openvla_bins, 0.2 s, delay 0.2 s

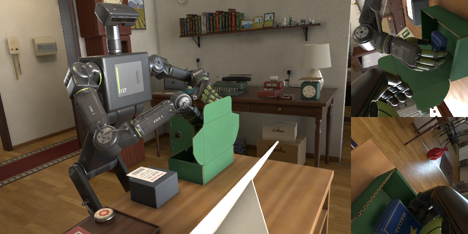R 124 114 1152, 28 96 1, 61 -18 78, 51, tips 15 13 124, 21 79 125, 4 78 125, -13 78 121, -27 75 109. L 193 -57 1263, 74 54 -40, 59 -24 77, 57, tips 15 -10 124, 21 -83 125, 4 -82 125, -12 -83 122, -27 -85 109. Base. Camera 490, -7 -97 -25

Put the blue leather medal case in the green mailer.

129 145 132 128 128 128 95 128 128 128 128 128 128 128 128 128 128 128 128 128 128 128 128 128 128 128 128 128 151 128 128 128 128 128 128 128 128 128 128 128 128 128 128 128 128 128 128
